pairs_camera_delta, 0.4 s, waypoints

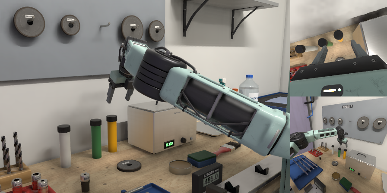R -104 8 1043, -30 79 54, 79 -10 60, 75. Camera 1311, 0 -99 -16

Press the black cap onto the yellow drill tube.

position x=+1 y=-3 z=-2 rotation rx=-0.1 ry=+0.1 rz=+0.0
